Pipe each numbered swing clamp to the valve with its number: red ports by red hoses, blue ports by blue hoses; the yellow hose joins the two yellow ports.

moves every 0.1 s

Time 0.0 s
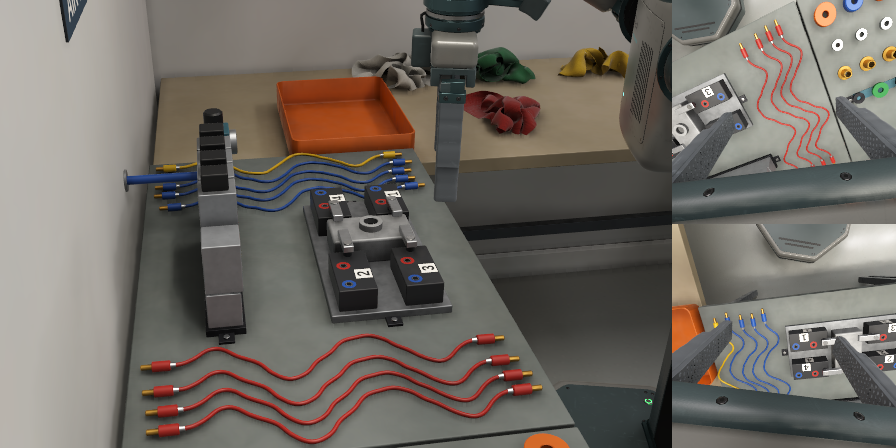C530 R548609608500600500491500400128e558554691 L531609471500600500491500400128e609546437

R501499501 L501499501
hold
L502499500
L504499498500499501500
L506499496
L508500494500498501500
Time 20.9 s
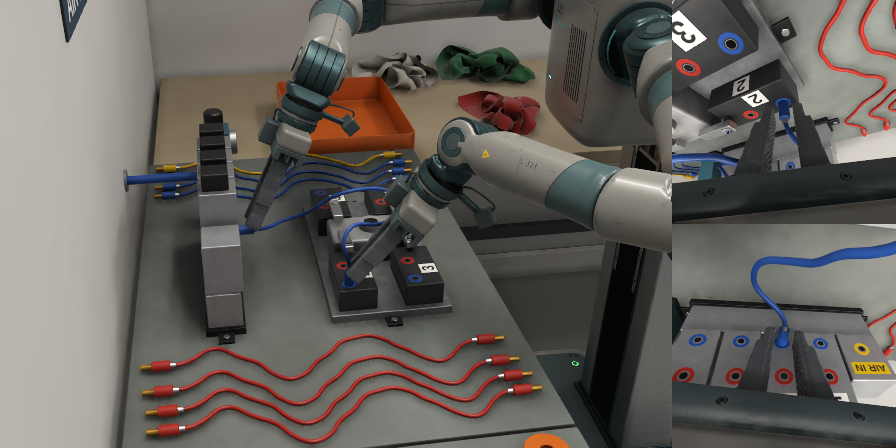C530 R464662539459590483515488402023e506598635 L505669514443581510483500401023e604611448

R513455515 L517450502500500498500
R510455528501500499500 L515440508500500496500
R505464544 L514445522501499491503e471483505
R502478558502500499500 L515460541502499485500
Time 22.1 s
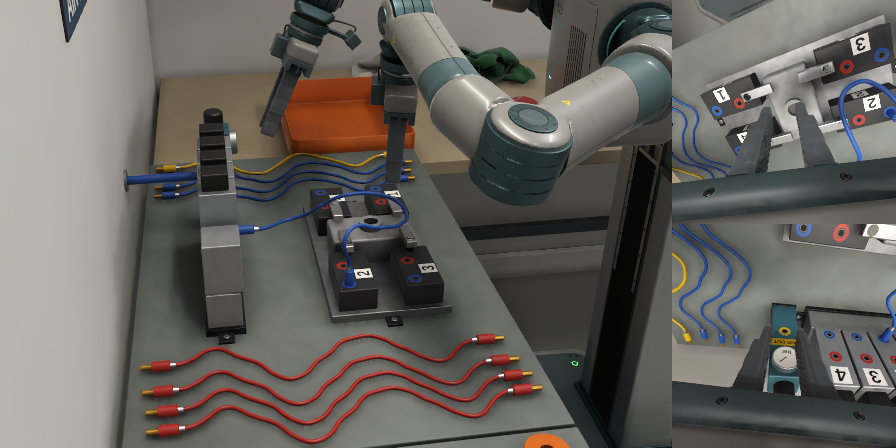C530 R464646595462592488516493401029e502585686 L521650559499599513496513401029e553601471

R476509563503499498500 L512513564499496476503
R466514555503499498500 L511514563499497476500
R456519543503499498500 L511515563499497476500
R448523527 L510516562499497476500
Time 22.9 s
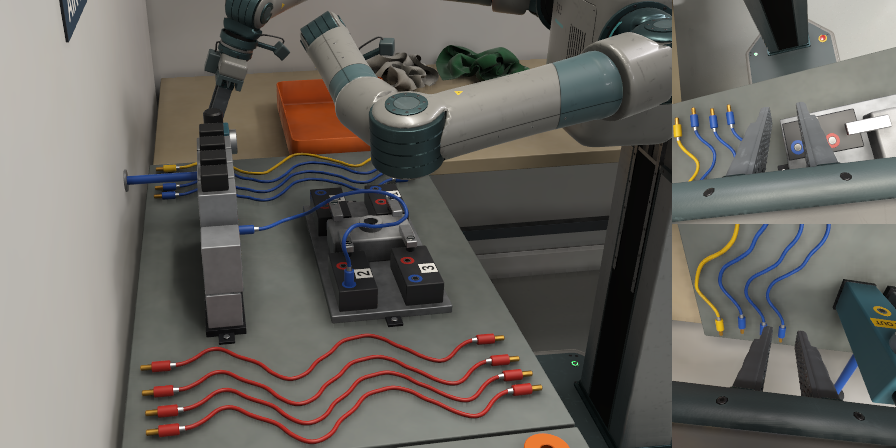C530 R434660615466594492517498401029e502595693 L526660599550585512510509401032e524613513

R443530492502499500500 L508515562498496477500
R450534492 L508515562498497477500
R464534494501500501500 L508518560499497478500
R480529496 L507523554499497479500
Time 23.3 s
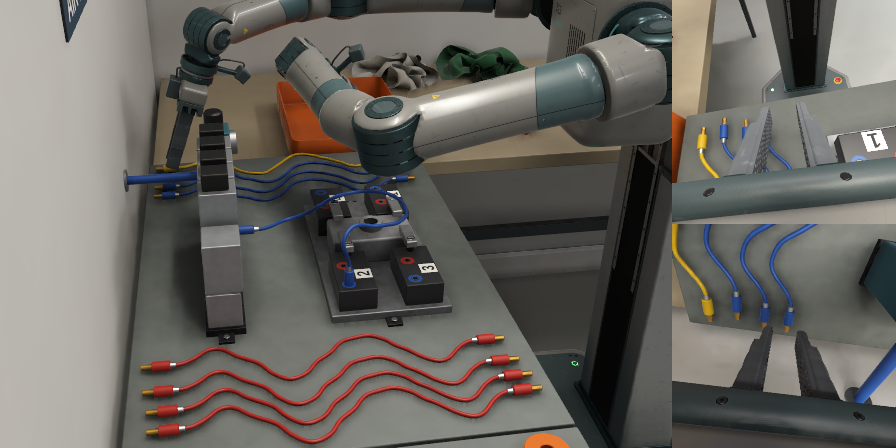C530 R416671612468594493518499402029e500602676 L528666620572568513515503401032e519623536

R493519497 L506526541499497484500e502526551
R500510498 L504526524
L502520509500499497500
hold
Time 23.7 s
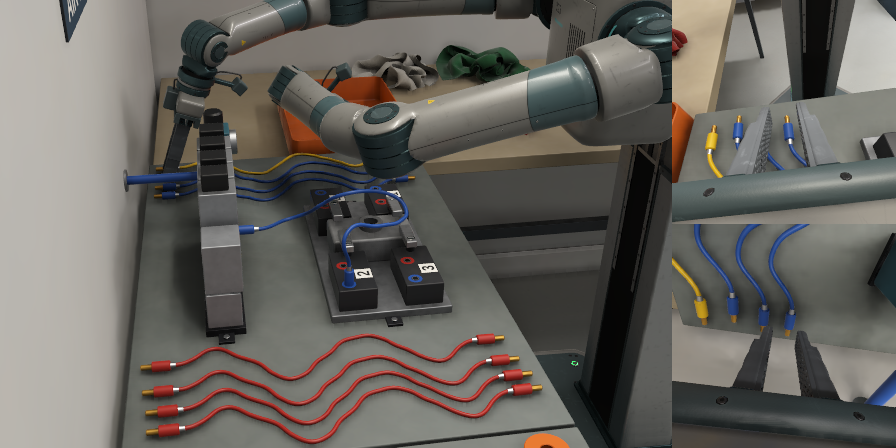C530 R414676612467594494517500402029e500605674 L529675631581557514517499402032e520631550

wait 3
L501499500
hold
hold
R502498498 L502499499
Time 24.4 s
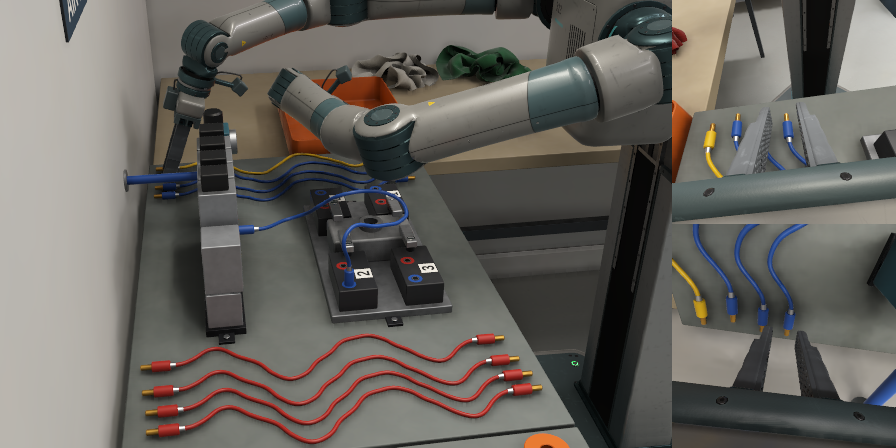C530 R414677612466594494517500402029e500605674 L529675631581557514518500402032e520632549

L502500498
R502498498
hold
R502499499 L501499499
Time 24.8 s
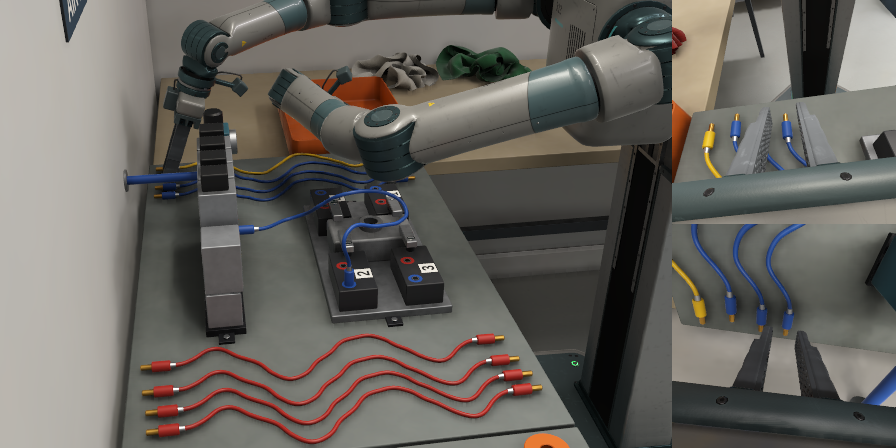C530 R414676611466594494517500402029e500605673 L529676631581557514518500402032e520632549

hold
hold
R501505499500500500495 L502505499500500500492
R501513498 L503513500
R501524497 L503523500
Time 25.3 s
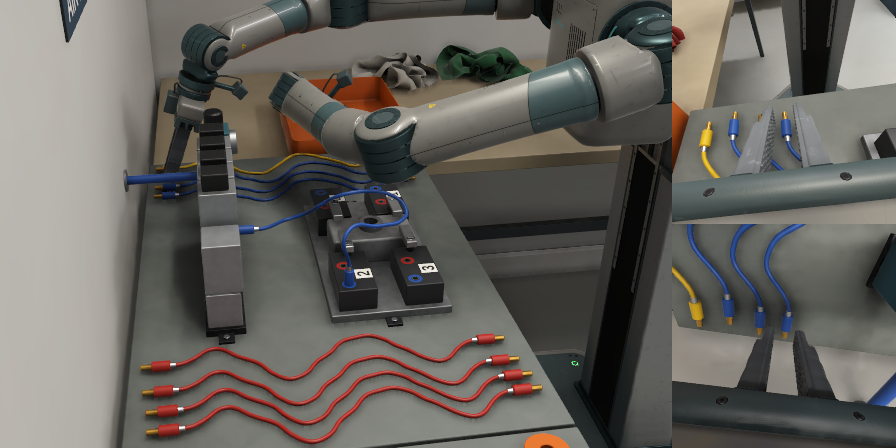C530 R414679611467594494517500402024e500606673 L530678631581557514518500402024e520633549

R500530497501499501500 L503527501
R500527498 L502524500
R501518499 L502518500
R502509499 L502509500
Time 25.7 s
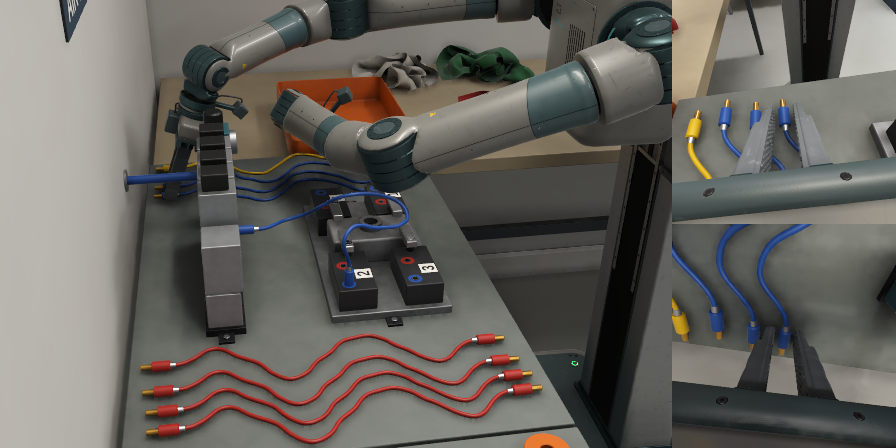C530 R414688610466594494518501402024e500611671 L530686631581557514518500402024e522637551

hold
hold
hold
R501500500500500500476 L501500499501500501476
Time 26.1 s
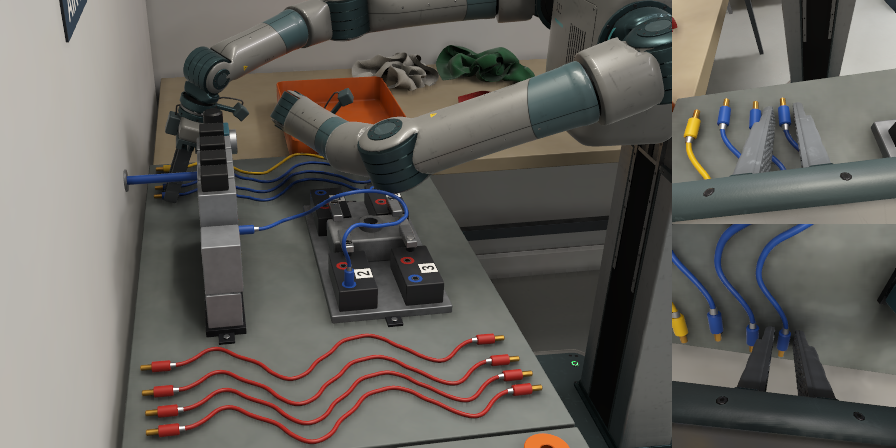C530 R414688610466594494518501402024e500612671 L530687631581557514518500402024e522638551

hold
hold
hold
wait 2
L501493499
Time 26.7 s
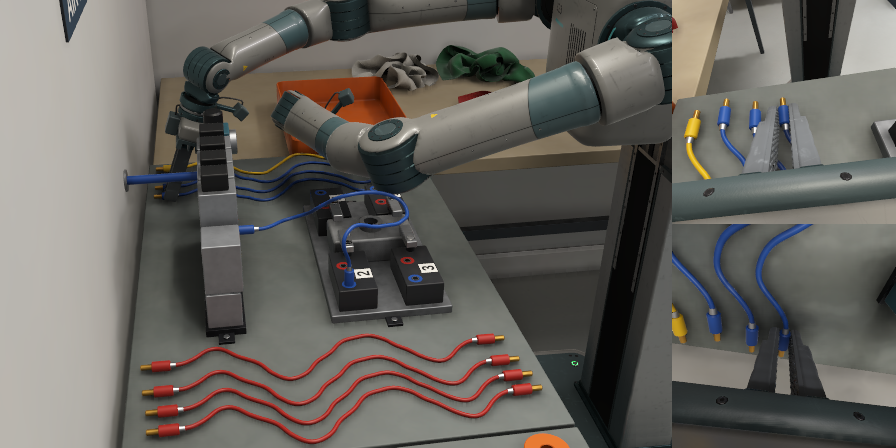C530 R414688610466594494518500402013e500612670 L530687631581557515518501402013e522638550

R502498501 L501484498
R505493503 L503471493501500503500
R509486505 L505464486503501505500
R517473509 L510467473507503510500
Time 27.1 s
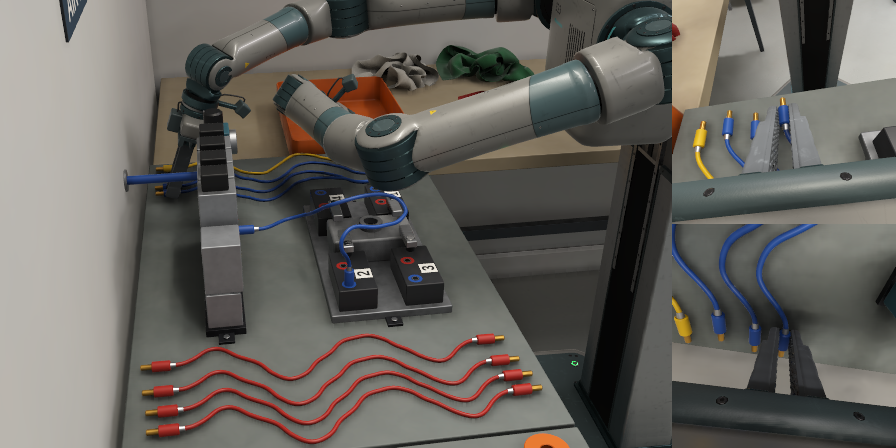C530 R415686611466594494518501402013e500611673 L531678628578561515517503402013e521634546

R526464513 L514475462510506514500e502483444
R540461515 L516483454512507517500
R551463517 L516487452512507518500
R560467517 L516489451512507519500
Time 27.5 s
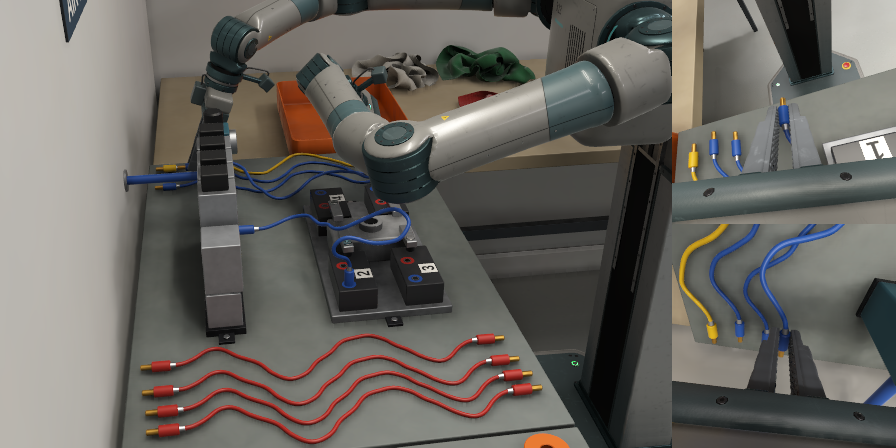C530 R428674616465593494518501402013e501603688 L536672614566573519508519402013e523629525

R564469514 L516489451512507519500
R565470503500501498500 L515489451512507519500
R563470490 L514489451512508518500
R556471472 L512489451511508518500
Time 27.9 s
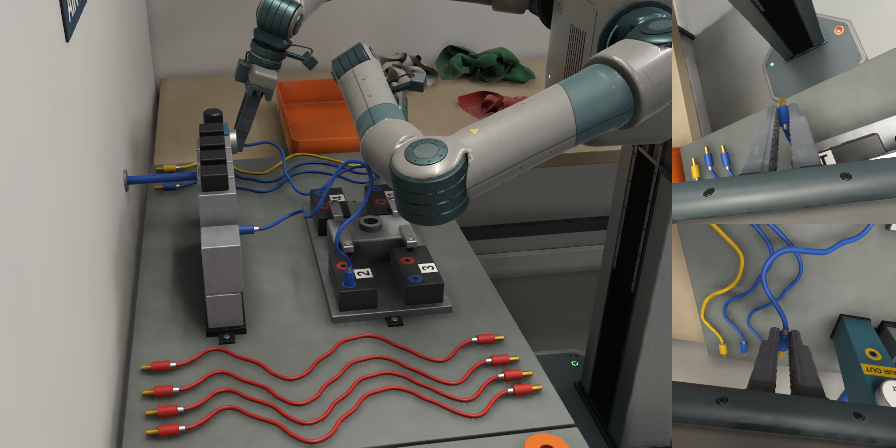C530 R449664617465594494517500402013e504596700 L540669597549583525494533406013e531626503

R548473458500500499500 L509489450511509519500
R539476445 L507489450510509520500
R532479439 L504488449509509520500
R525480435 L502488450507509520500
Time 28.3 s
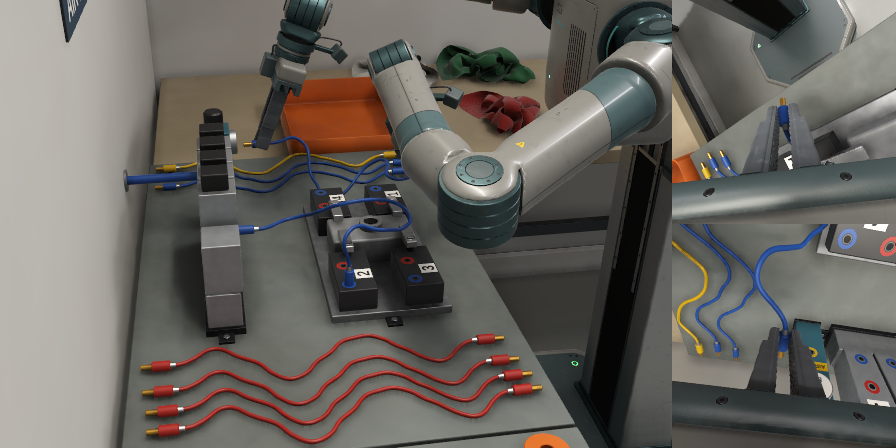C530 R461657602466594494517500402013e502591689 L542666582534589531478539411013e545623483

R520481433 L499488450506509520500
R518483433 L497488450505509521500
R517484432499501500500 L494487450505509521500
R516485432 L492487450504509521500
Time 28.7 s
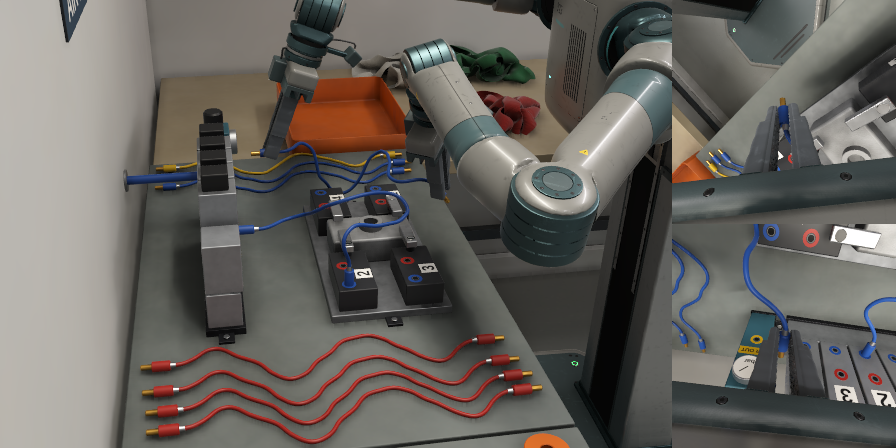C530 R467651579466594495517500401013e501587668 L542662565515593534459538417013e563618466

R514488434 L490487450504509521500
R508504441 L488487450503509522500
R500522451 L486487450502508522500
R492540469 L485487451501508522500
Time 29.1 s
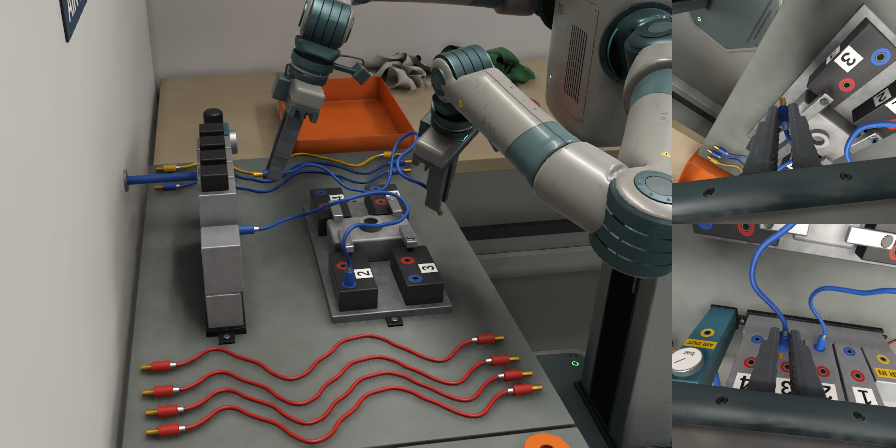C530 R470653556467594495516500401013e503588646 L537657545493592538441527424013e586614453

R487546484 L484486451501508522500
R487540496 L484486451501509522500
R491527501 L484488451501509522500
R496513502 L485496452501509522500
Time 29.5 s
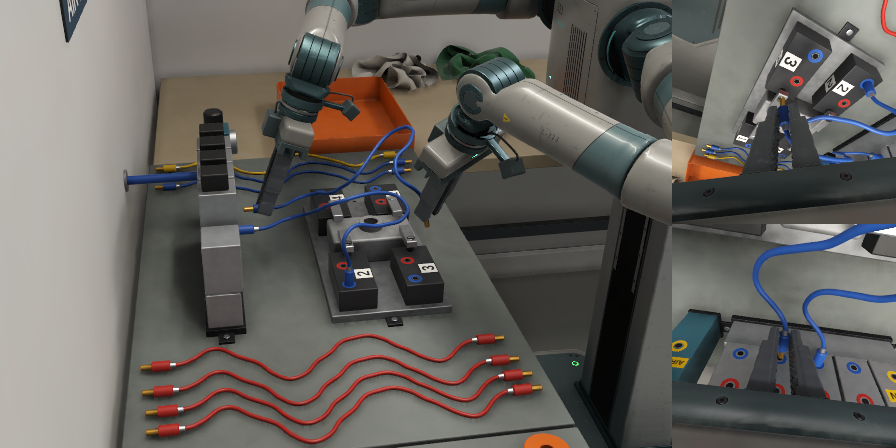C530 R466666554466594494517500401013e504596642 L531653528474587541428511431013e610607447

L487507456501508520500
R501501501 L491524469501505515500
L496537484
L499536496
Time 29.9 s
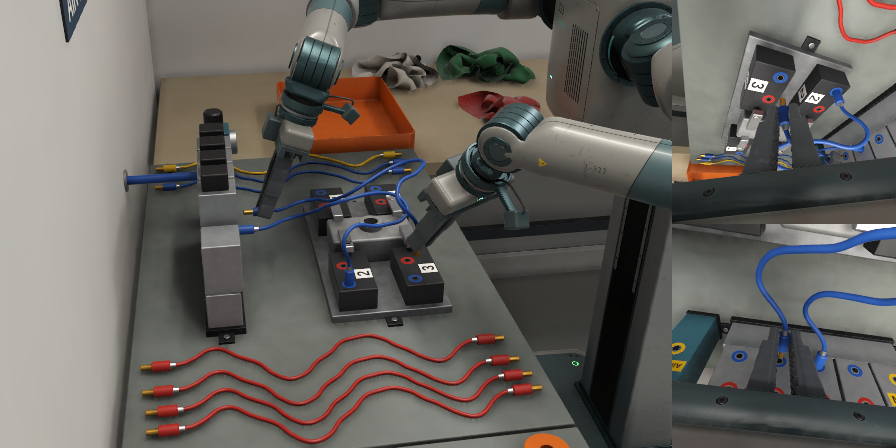C530 R466667553466594494517500401013e504597642 L529662518463582544423500436013e626601446

L500526500
L501513501
hold
hold
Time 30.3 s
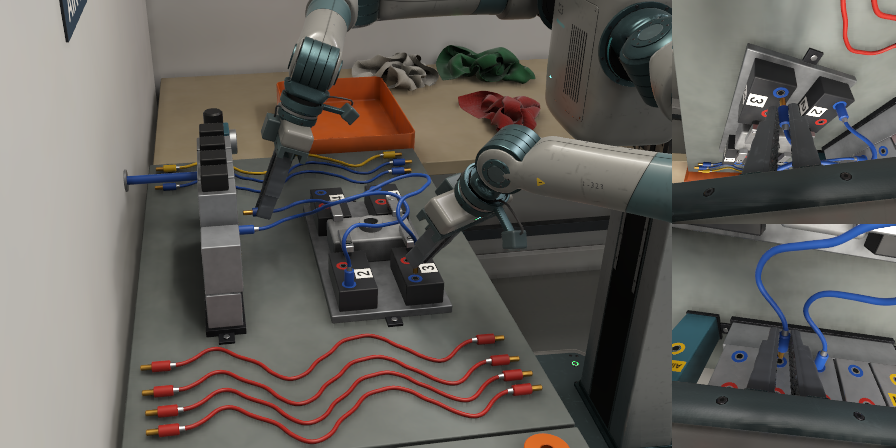C530 R466667554466594494517500401013e504597642 L529667518463582544423500436013e626602446

hold
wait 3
R501499502 L500498502500501500500
R500499503 L500498503
R500499503
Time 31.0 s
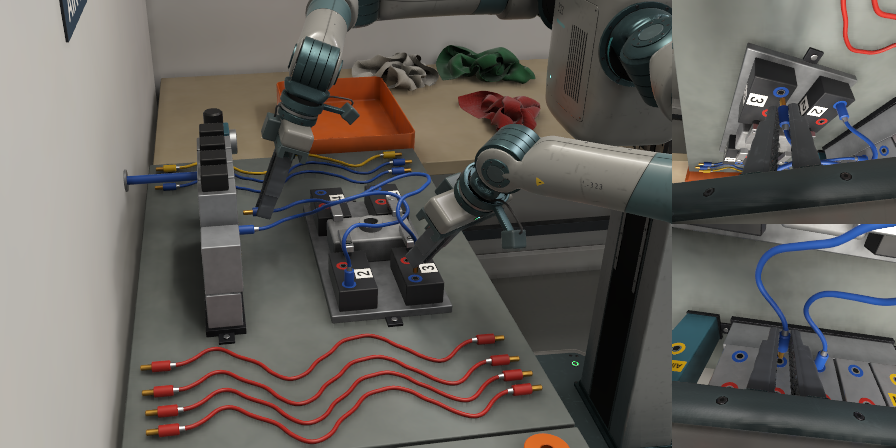C530 R466667554466594494517500401013e504597642 L528667518463582544423500436013e626602446

hold
hold
hold
R499499500500500499500 L502502501
R497499499 L502506501500500501500
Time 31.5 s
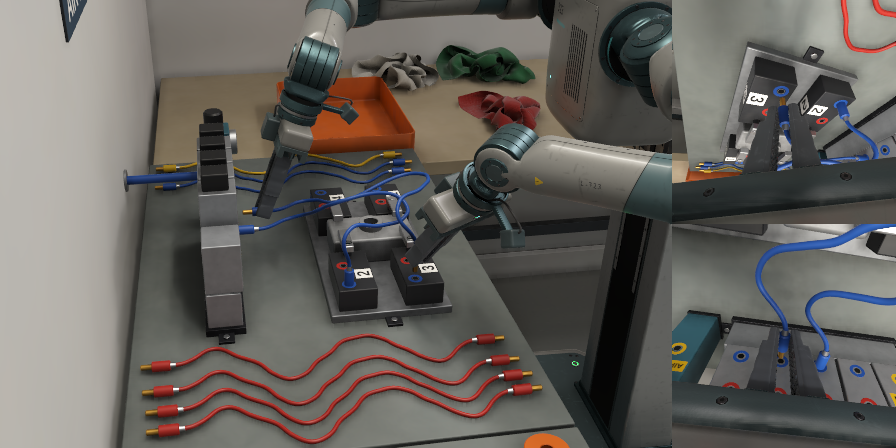C530 R466667554466594494517500401013e504597642 L528667518463582544423500436013e626603446

R494499499 L502509501
R493499499500500499500 L501508501
R493499500 L501508501
R493499500 L501507501
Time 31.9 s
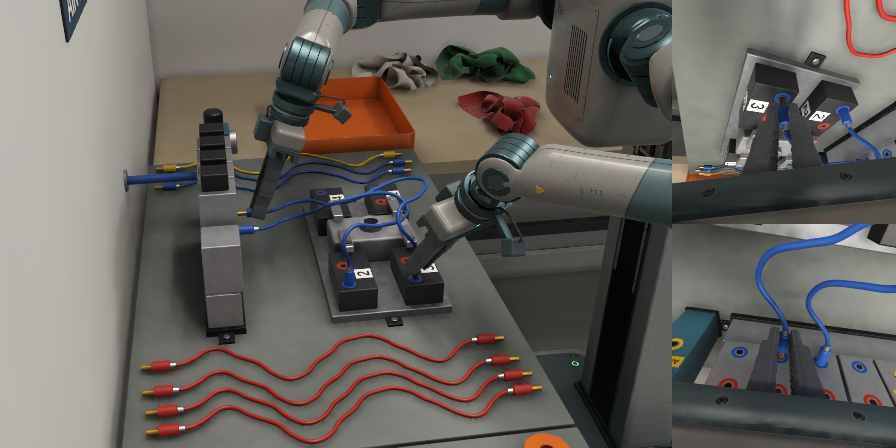C530 R463667553468595494516500401013e504597640 L529670518463582544423499437013e626603446

L501505502
R497499501500500501500
hold
hold
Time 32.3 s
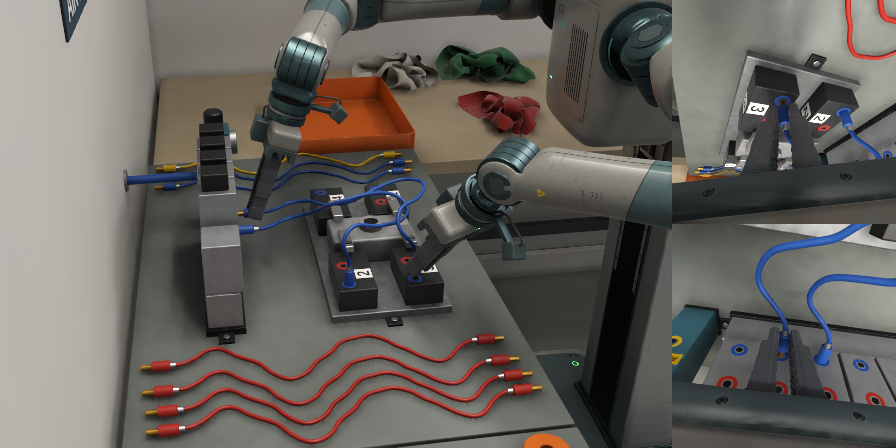C530 R463667553468595494517500401013e505598640 L529671518462581544423499436013e626603446

R495499500 L501506501
R491499500500500502500 L501510501
R487499499500500503500 L501513501499500499500
R483499499499500505500 L501515501498500498500
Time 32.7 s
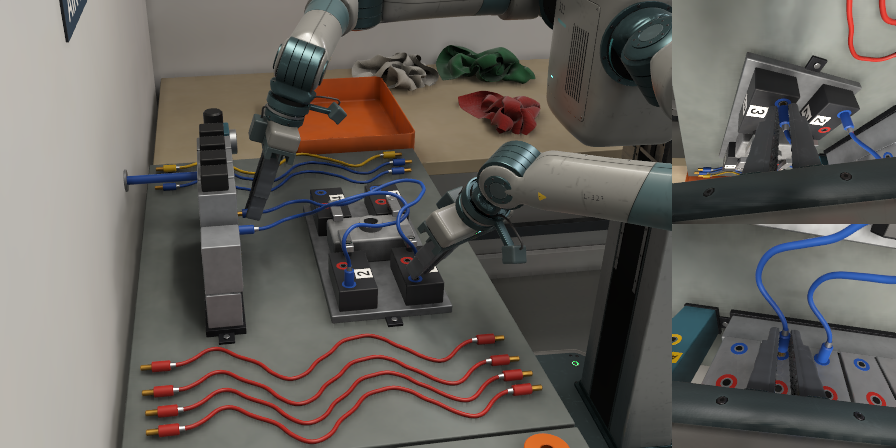C530 R461667553468594495517500401013e505598639 L529672518462581544423499436013e626603446

R483499498499500506500 L501515501498500497500
R481499498498500506500 L501517501497500496500
R480499498498500507500 L501519501
R479499498 L501520501
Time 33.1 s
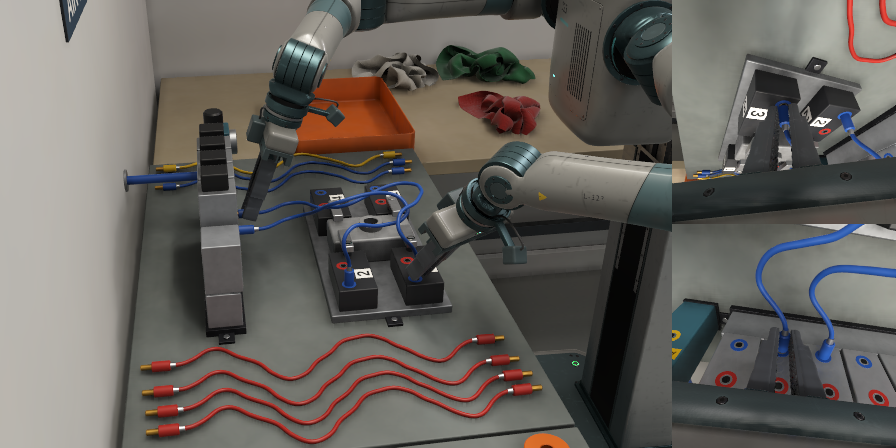C530 R460667553466594494517500401013e505599637 L529673518461581543423497436013e625604446

R482499498
R484499499
R489498500499500503500 L501511501499500497500
R495498501499500501500 L501506501500500497500
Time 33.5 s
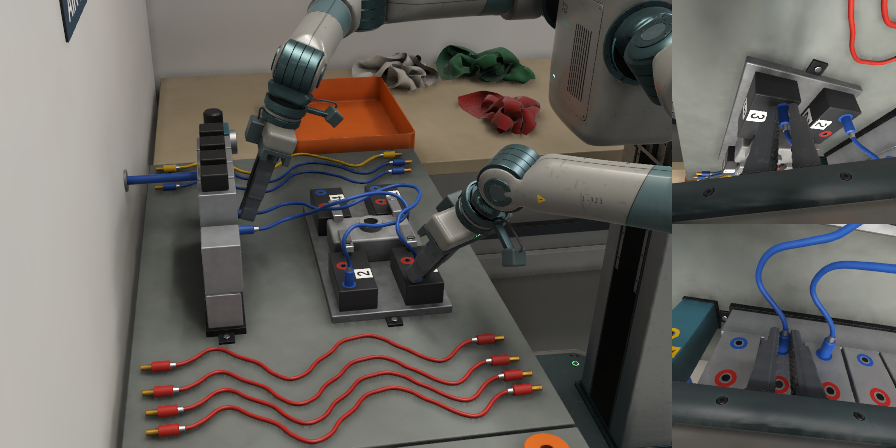C530 R459667553465594494517500401013e506599637 L529674518462581543423498436013e625604446

R499498501500500500500 L501502501500501498500
R503498502500500499500 L501498501500501499500
R503498502 L501497501500500500500
hold
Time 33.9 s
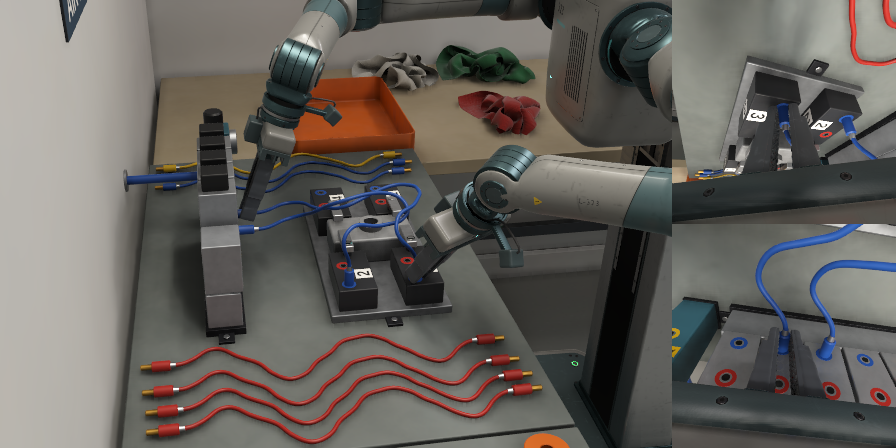C530 R459667553467594495517500401013e505598638 L529674518463582545423500437013e625604446

hold
hold
R503498502500500499510 L500497501500500501510
hold
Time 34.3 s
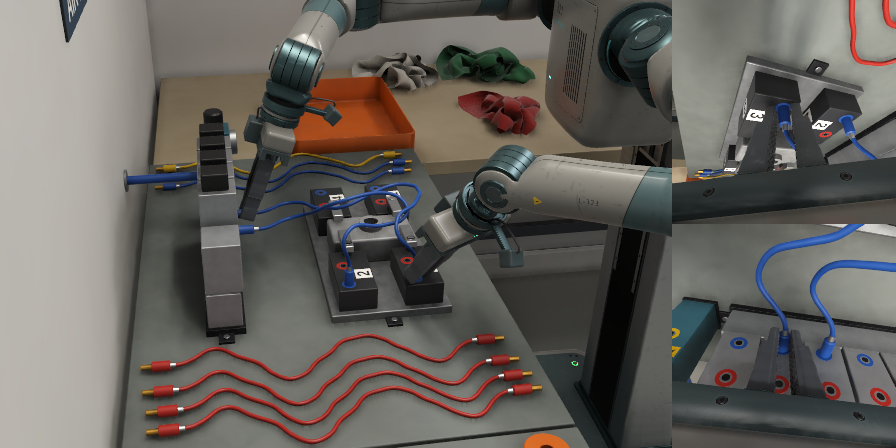C530 R459667553467594495517500401015e505598639 L528673518463581545423500437023e626604446

hold
R501499501
R501496501 L502497500
R504490501 L504490497
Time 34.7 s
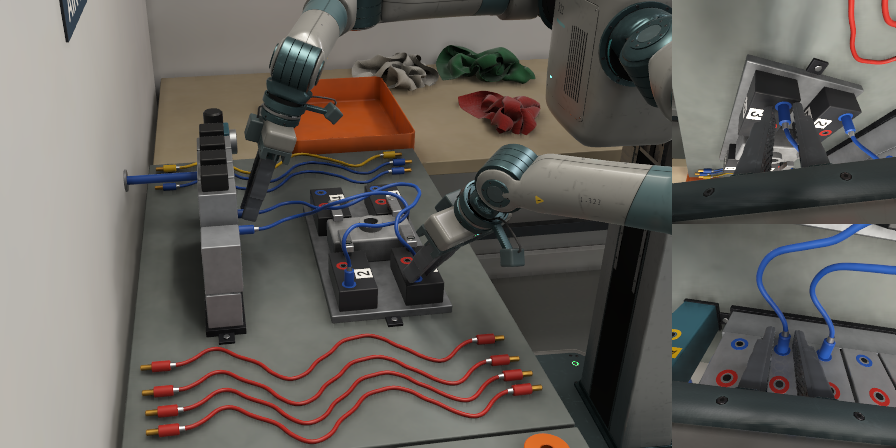C530 R460667553467594495517500401023e505597639 L529673518463581545423500437023e626603446

R507477502 L508478493
R510462503 L511463489
R511453511 L512450492499499499500
R511453525 L510439499499499498500
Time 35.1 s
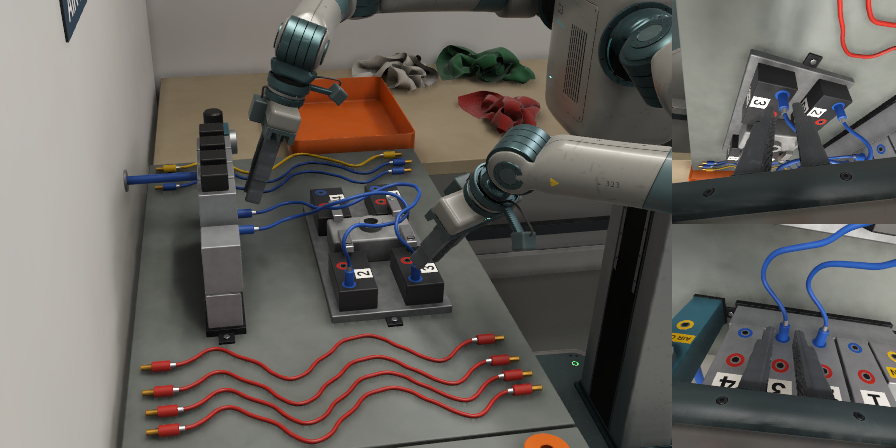C530 R463657553467594495517500401023e505591640 L531663515463581544423499436023e632598446

R509463543500500500503 L509442517500497493500
R507478558 L510452536500495486500
R507488566 L513466552499493481503e429524500
R508495570500500500500 L514477560498492478500
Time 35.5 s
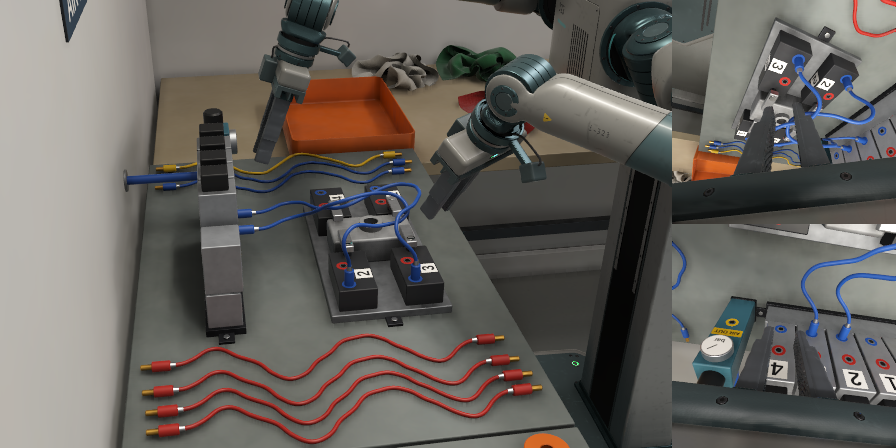C530 R465647570467594494517500401026e502585658 L535646524471586543427509432026e622602446

R506496571 L515482563498491477500
R504498571 L516484565498491477500
R496501570500500499504 L516486564498491477500
R487506568 L515488564498491477500
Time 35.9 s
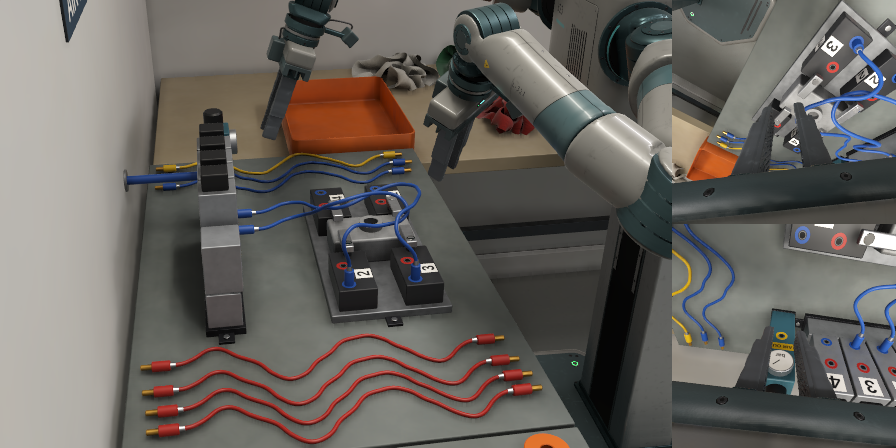C530 R466646593466594494517500401030e501584682 L539640545490592539439525425026e588607451

R474511562 L513490564498491477503
R463516553500500500500 L510493563497491477500e416493550
R453520541 L508497562496491477500
R446523531 L506501561495490478500
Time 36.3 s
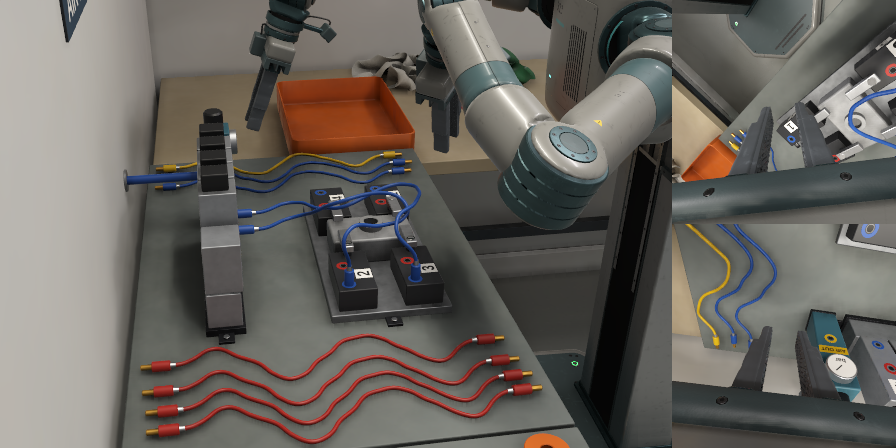C530 R454651612467594494517499402030e503588697 L542638566511593535456537418029e559605467

R441525522 L503505561494490478500
R439526516 L500508560493491479500
R438527512 L498511559492491479503
R438527510 L496515557491491479500
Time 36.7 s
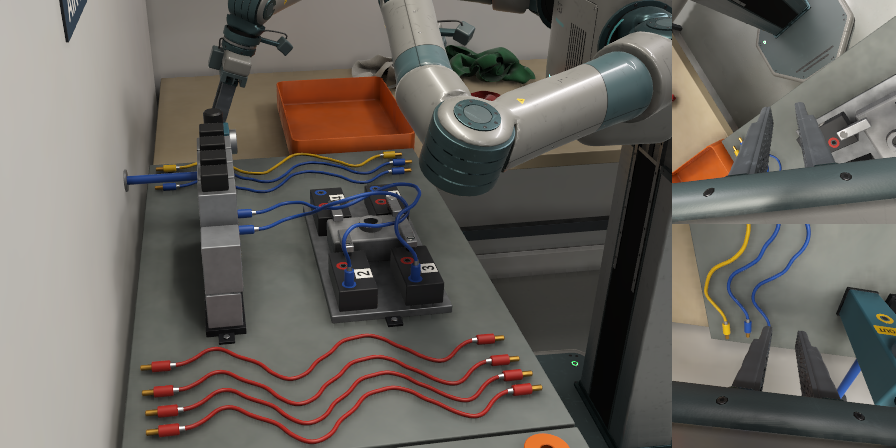C530 R434660618468594494517499402030e502595694 L542640586532590530475539411032e538605487

R441528509 L493519556490491479500
R448532508500499502500 L491523554490492480500
R462533505 L488526553489492481500
R479530503 L487528552489493481500
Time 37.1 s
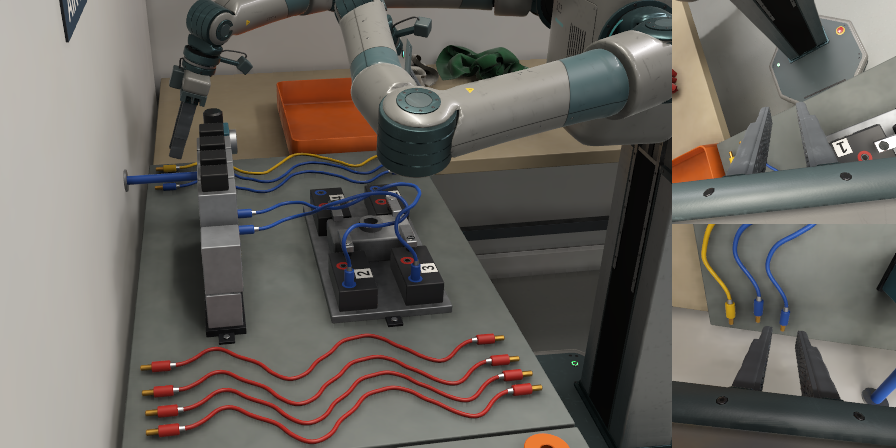C530 R417669621468594493518499402030e500602683 L540647603549584524491532406032e525610509

R493520500 L486529552488493481500
R500510500 L485529552488493481500
L485530552488492481500
L484530552488492482500
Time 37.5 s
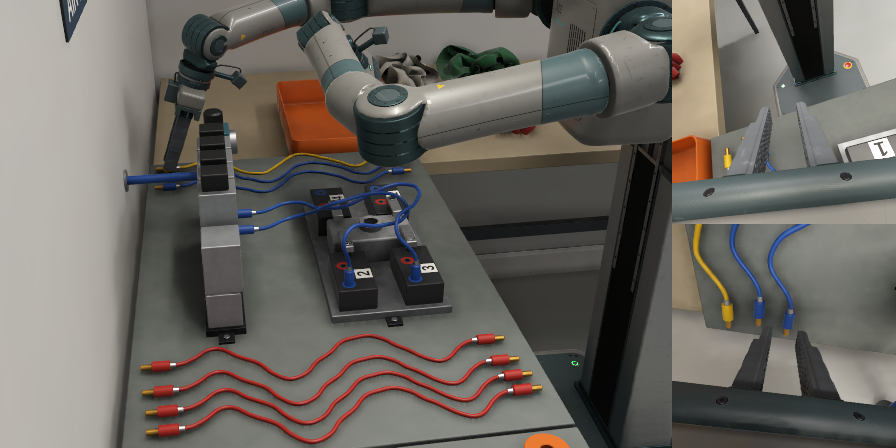C530 R413676621466594493518500402030e500605681 L533658623568572517507517402032e518617533

R501499499 L485532549488493483500
L486536544489494485500
L490536533492495488500
L494532518
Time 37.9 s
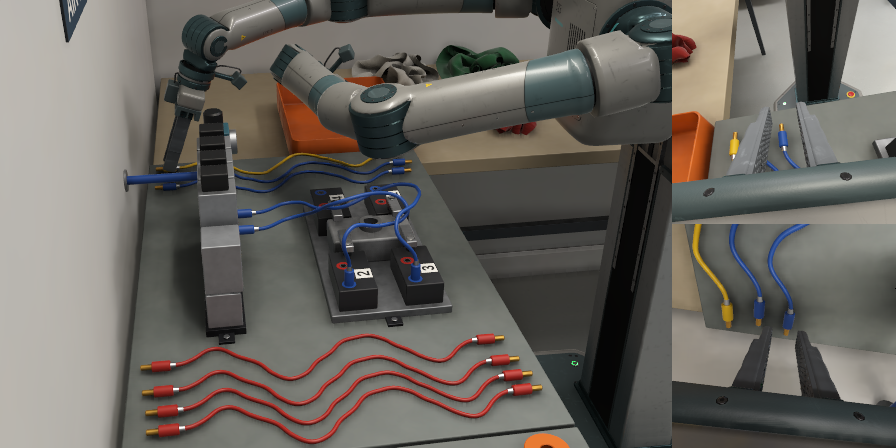C530 R413677621466594493518500402030e500605681 L529668637579560513515502401032e518626556

L498522506
L500512500
hold
hold
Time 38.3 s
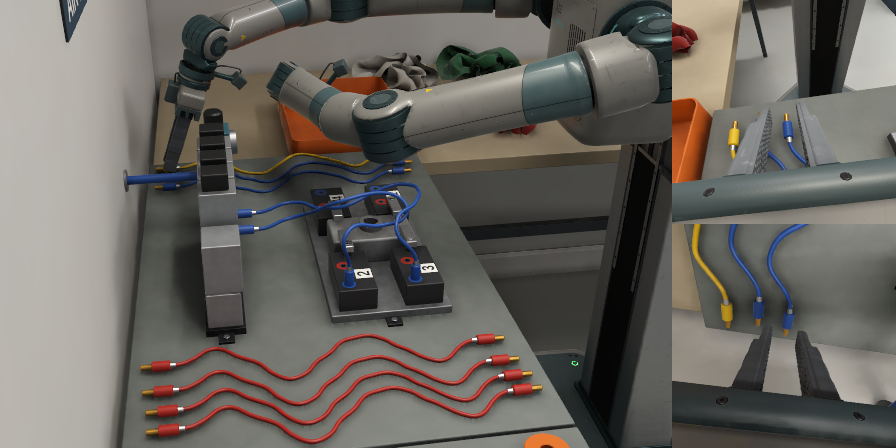C530 R413676621466594493518500402030e500605681 L528675640581557514517500401032e519629560

L501499499
hold
hold
hold
L501499498
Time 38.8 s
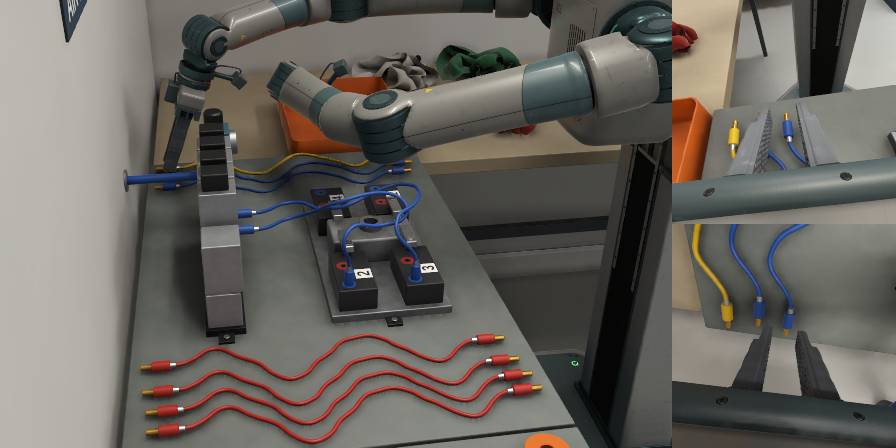C530 R413676621466594493518500402030e500605681 L527675640581557514517500401032e519629560

R502498498 L502499497
R502498497
hold
hold
